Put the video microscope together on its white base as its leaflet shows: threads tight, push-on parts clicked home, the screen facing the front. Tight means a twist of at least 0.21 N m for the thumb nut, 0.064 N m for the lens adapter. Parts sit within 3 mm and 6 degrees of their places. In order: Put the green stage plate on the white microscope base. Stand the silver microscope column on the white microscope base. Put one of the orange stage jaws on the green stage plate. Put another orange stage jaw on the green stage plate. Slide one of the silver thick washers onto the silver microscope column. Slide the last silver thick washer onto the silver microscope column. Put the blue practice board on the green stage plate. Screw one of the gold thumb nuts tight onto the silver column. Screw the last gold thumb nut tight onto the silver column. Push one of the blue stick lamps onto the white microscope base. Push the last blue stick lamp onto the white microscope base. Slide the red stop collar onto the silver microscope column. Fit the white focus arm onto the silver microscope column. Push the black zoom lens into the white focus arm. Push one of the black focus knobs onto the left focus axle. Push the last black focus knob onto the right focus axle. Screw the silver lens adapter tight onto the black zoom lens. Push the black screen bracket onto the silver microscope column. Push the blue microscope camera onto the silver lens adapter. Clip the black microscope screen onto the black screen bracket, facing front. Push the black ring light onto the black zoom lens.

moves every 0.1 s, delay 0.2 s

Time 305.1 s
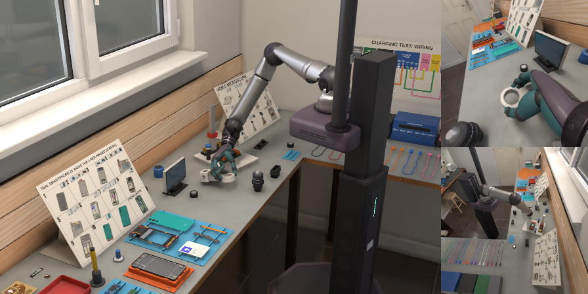C525 R508755721533569436409506459048t515515625i523579625m506579626r489543555l478542551e560646784

R501505500
R501506500
R501506500
R501505500
R500505500
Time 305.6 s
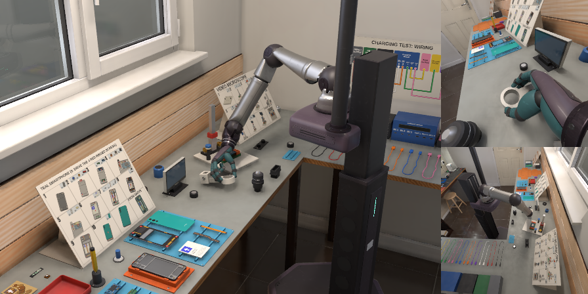C525 R508757721534569436409506459048t515515625i523579625m506579626r489543555l478542551e560648784

R501505500
R501506500
R501506500
R501506500
R501505500
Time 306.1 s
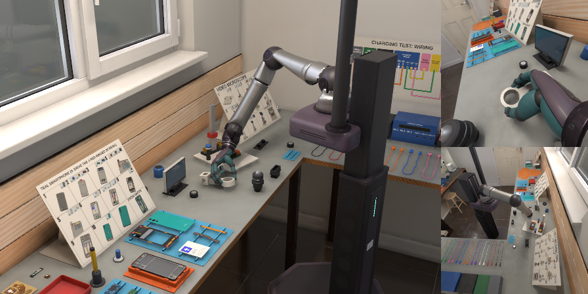C525 R508760721533569436409506459048t515515625i523578625m506578626r489543555l478542551e559650784

R501506500t502531492i500486498m500484495
R501506500
R501506500
R501506500
R501506500
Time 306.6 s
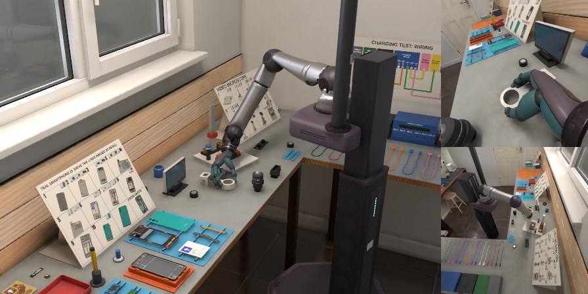C525 R508763721533570436409506459048t514515625i524578626m507578625r489543555l478542551e559653784

R501505500
R501499500
hold
Rt503533492
hold
